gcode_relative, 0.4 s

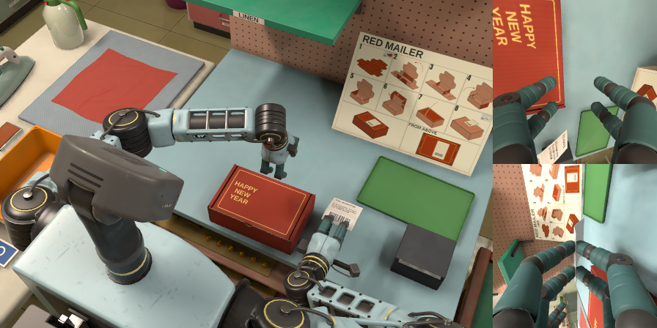R 468 -213 966, 97 0 -26, -26 0 -97, 0, tips 19 -5 131, 19 6 131, -19 6 130, -19 -5 131. L 561 -26 997, 31 0 -95, 95 1 31, 44, tips 19 30 131, 19 -30 131, -19 -30 131, -19 30 131. Base. Camera -164 -336 2011, 53 30 -79, 46 -89 -3

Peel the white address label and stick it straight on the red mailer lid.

T1 G91 G1 X-10.6 Y93.4 Z-0.8 A0.0 B0.5 C0.3 S0.0
T2 G91 G1 X0.0 Y0.0 Z0.0 A0.0 B0.0 C0.0 S44.1
